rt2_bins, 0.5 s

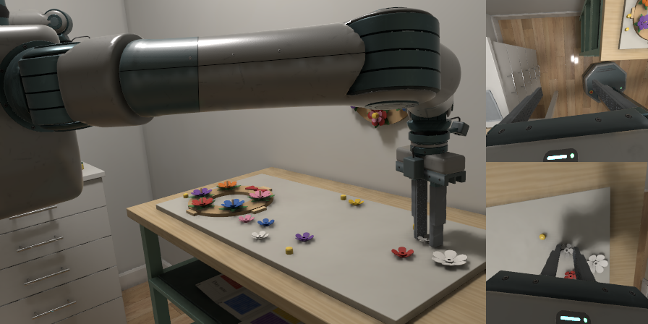R 606 -499 30, 0 0 -100, -39 -92 0, 31. L 353 474 274, 0 0 -100, 0 -100 0, 128. Base. Camera -174 -881 401, 64 73 -23, 74 -67 -9

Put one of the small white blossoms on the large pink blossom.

0 126 177 167 128 128 128 201 128 128 128 128 128 128 0 128 128 128
